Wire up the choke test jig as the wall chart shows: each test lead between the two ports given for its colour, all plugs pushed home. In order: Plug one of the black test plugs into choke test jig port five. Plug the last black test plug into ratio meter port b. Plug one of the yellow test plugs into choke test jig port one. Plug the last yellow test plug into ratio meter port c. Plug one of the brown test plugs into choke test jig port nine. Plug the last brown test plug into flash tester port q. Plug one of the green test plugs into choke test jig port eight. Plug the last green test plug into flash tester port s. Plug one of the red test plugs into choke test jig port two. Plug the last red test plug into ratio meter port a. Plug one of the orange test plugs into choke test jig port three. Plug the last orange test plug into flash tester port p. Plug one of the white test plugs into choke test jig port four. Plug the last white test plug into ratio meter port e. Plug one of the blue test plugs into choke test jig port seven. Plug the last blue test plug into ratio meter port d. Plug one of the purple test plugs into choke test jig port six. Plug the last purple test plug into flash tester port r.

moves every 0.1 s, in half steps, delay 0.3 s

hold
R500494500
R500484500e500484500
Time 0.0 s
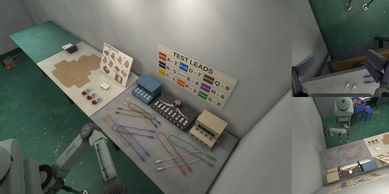C550 R460744283500600500449500586120e413703357

R500472500e500470500
R500472500e501470502
R500486500e500484500
hold
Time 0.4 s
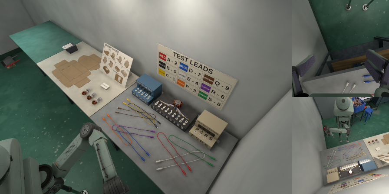C550 R460742283500600500449500586120e412702357

hold
hold
hold
hold
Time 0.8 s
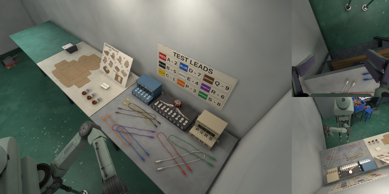C550 R460739283500600500449500586120e412698357

B503497502
B510492507
B519485512
B528479518
B535473522
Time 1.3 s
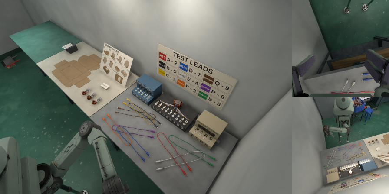C550 R461739283500600500449500586120e413698357

B541468527
B546464530
B549463531
B552461533
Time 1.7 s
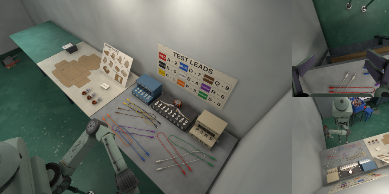C550 R473739289500600500445500583120e422698361

B552461533
B551461533
B548464531
B543467528
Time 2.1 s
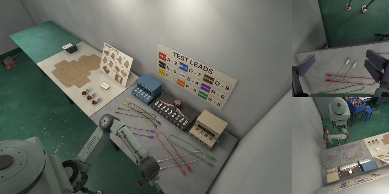C550 R500739304500600500436500577120e439698369

B537472524
B530477520
B521483514
B513489509
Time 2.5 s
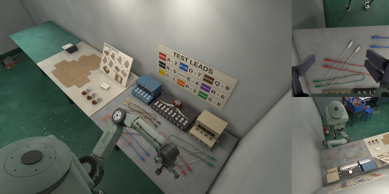C550 R521739318500600500430500571120e456698378

hold
hold
hold
hold
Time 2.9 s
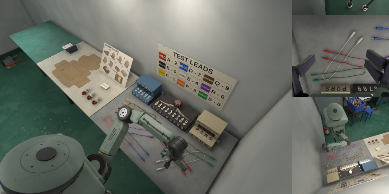C550 R530739325500600500427500569120e463698383

hold
hold
R500500504500502500460
R493504526500508500460
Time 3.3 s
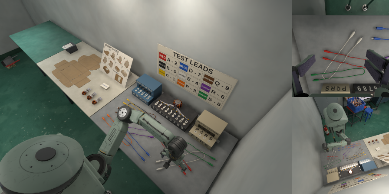C550 R529739325500600500427500569120e463698383

R486510553500520500460
R478516586500538500460
R472522610500556500460e440552549
R470524619500568500460e423534543
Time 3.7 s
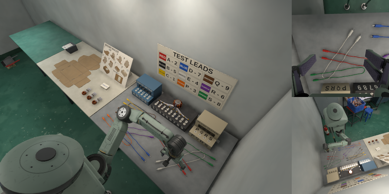C550 R529739327500600500429500570117e462699384

R469522622500576500460e419522534
R470520615503578501460e423510524
R471522612503580501461e427502516
R473522612501580502500e434506513
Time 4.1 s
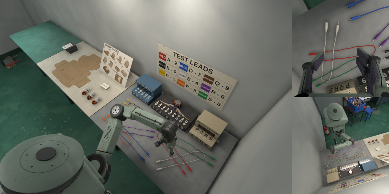C550 R523744352500600499467501595080e449708394

R472520614500580500500e438500507
R472522619502578499500e445512509
R471524617502572499500e453512506
R473532612502564499500e458510503
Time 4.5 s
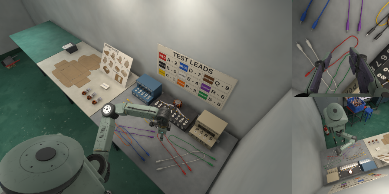C550 R516749377500600499526501597043e433710398

R475538596502550499500e470518505
R484542562502532499500e481526507
R495540526502516499500e491522506
R500526506
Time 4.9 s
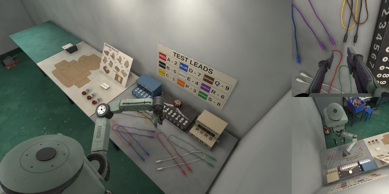C550 R510755401500600499569500572036e423713400

hold
hold
hold
hold
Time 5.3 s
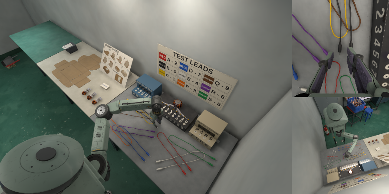C550 R509762407500600500577500564036e420717401

R489526511501504502480
R480548521501508502500
R483548517500506500500
R492536507
R497528503500502500500
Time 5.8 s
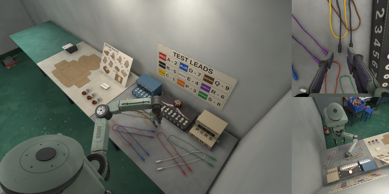C550 R508763408500600500578500563036e419718401

R498524501e498504501
R500518500e498504501
R500510500e498504501
hold
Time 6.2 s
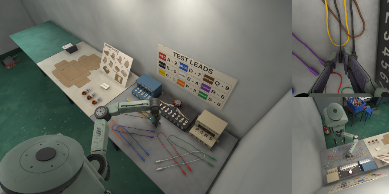C550 R506772410500600500580500561016e417724402

R500502500500500500484
hold
R500500500
hold
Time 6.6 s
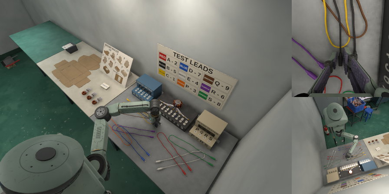C550 R506775410500600500580500560016e416724402

hold
hold
hold
hold
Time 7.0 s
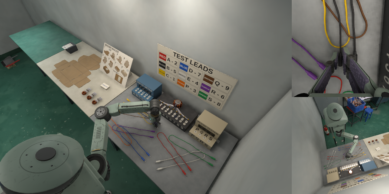C550 R506775410500600500580500560011e416724402

hold
hold
hold
hold
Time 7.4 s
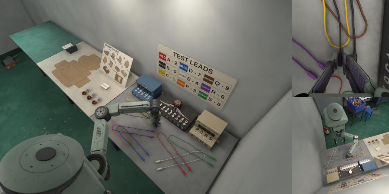C550 R506775410500600500580500560010e416724402

R500472500
R500438500503502501500
R496400501510506505500e513438489
R491378506516510509500e516418481
R485366512523512510500e511412474
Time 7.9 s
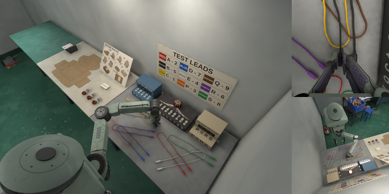C550 R506775410500600500580500560010e416723402

R479368517527512509500e502418471
R474370521531514503500e486424469
R470370523533516498500e470432467
R467372526536516492500e454442464
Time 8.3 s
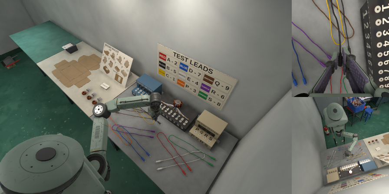C550 R504748412496599512583497555010e419708398

R462370530539514485500e441454465
R460372531538512476500e427470468
R459370533535510469500e423484472
R461376532530506460500e425502480
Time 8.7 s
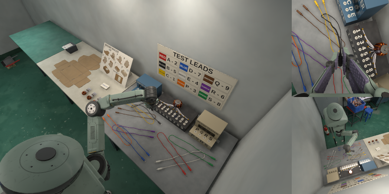C550 R498720416500593536589484543010e413693391

R461376532527504455500e430516485
R459372533524502447500e435524489
R459372533519500445500e448526493
R459370533513496441500e460524496
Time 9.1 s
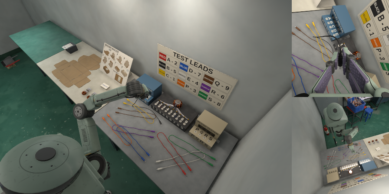C550 R489693423522579557584455529010e397689385

R459370533509494441500e472522500
R459374533504494440500e483516500
R459372533503492441500e492510501
R457372534501492442500e500502500
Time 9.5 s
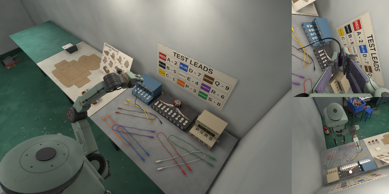C550 R481665429549556567560423521010e386694383

R457372532499492442500e508494499
R459374531498494447500e516484498
R460376531499496453500e524474495
R460378531498496458500e531464490
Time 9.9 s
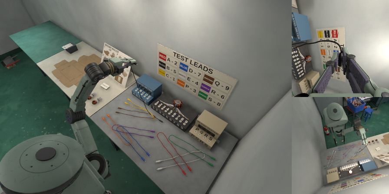C550 R473640435563534570527406521010e385695383

R463390527499496464500e540464493
R474420521501498474500e540474499
R483448517500498485500e532482498
R492474512501498491500e516490498
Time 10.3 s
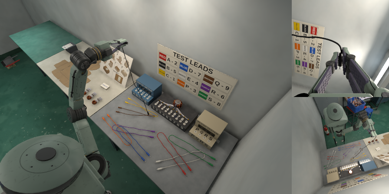C550 R462610442569509572488404523010e390688382

hold
hold
hold
hold
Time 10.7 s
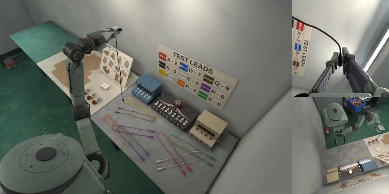C550 R458597445568500573475406523010e397683381

hold
hold
hold
hold
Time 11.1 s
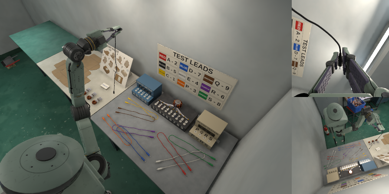C550 R458597445568499573475406523010e397683381

hold
hold
hold
hold
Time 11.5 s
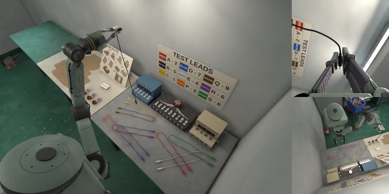C550 R458597446568500573475406523010e397683381

hold
hold
hold
hold
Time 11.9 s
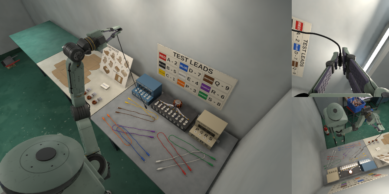C550 R458597446568500573475406523010e397683381

hold
hold
hold
hold
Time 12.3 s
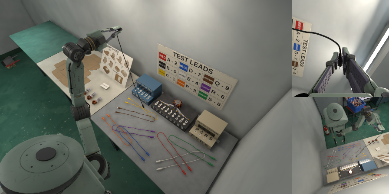C550 R458597446568500573475406523010e397683381

hold
hold
hold
hold
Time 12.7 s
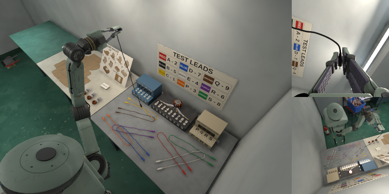C550 R458597446568500573475406523010e397683381

hold
hold
hold
hold
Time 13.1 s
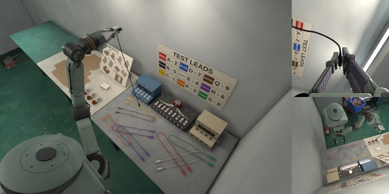C550 R458597446568500573475406523010e397683381

hold
hold
hold
hold
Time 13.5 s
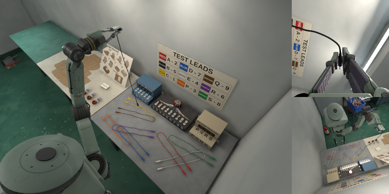C550 R458597446568500573475406523010e397683381

hold
hold
hold
hold
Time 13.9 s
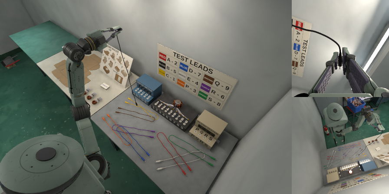C550 R458597446568500573475406523010e397683381

hold
hold
hold
hold
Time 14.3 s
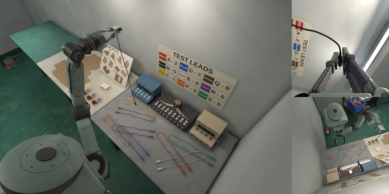C550 R458597446568500573475406523010e397683381

hold
hold
hold
hold
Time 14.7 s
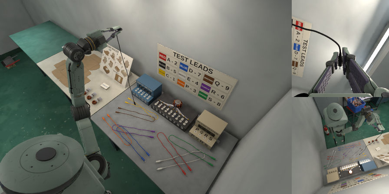C550 R458597446568500573475406523010e397683381

hold
hold
hold
hold
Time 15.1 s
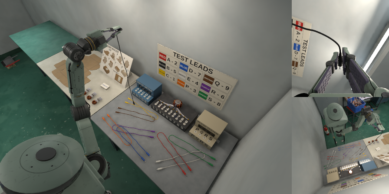C550 R458597446568500573475406523010e397683381

hold
hold
hold
hold
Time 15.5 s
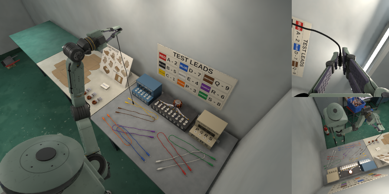C550 R458597446568500573475406523010e397683381

hold
hold
hold
hold
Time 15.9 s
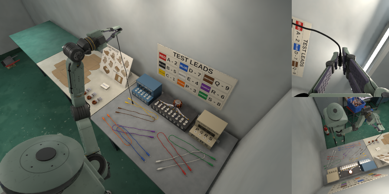C550 R458597446568500573475406523010e397683381

hold
hold
hold
hold
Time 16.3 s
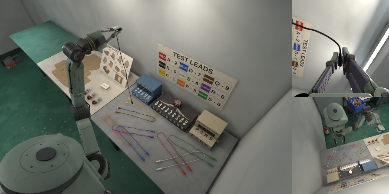C550 R458597446568500573475406523010e397683381

hold
hold
hold
hold
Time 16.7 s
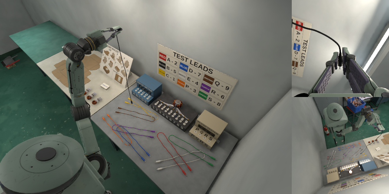C550 R458597446568500573475406523010e397683381

hold
hold
hold
hold
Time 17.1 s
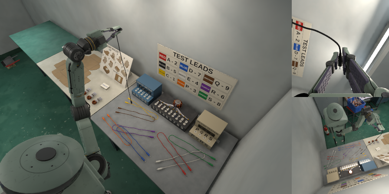C550 R458597446568500573475406523010e397683381

hold
hold
hold
hold
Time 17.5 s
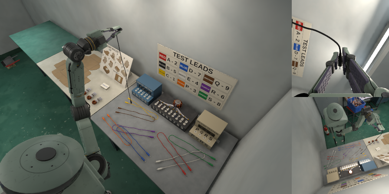C550 R458597446568500573475406523010e397683381

hold
hold
hold
hold
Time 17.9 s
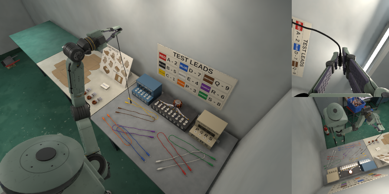C550 R458597446568500573475406523010e397683381

hold
hold
R481512484
R458526465500498500500
